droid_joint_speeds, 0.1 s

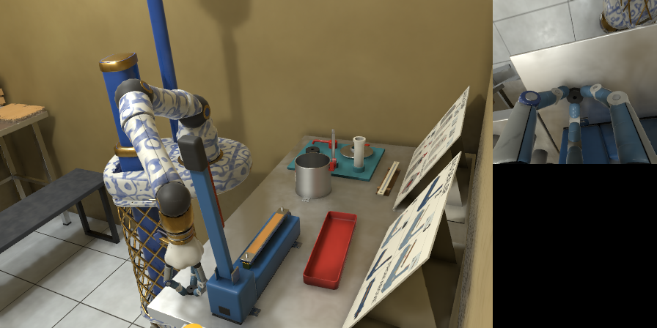R joints 105 59 42 81 -44 56 -82, 159 -542 817, 0 -1 -100, 87 49 0, 21, tips 0 -19 146, 16 9 146, -16 9 146. Torso joints 514. Base. Camera 476 -1286 1533, -17 88 -45, 98 15 -10

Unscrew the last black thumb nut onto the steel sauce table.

[0.00, 0.00, 0.00, 0.00, 0.00, 0.00, 0.00, 0.84, 0.000, -0.013, 0.001, 0.016, 0.008, 0.003, -0.014, 0.011, 0.003, 0.000, 0.000, 0.000, 0.00]
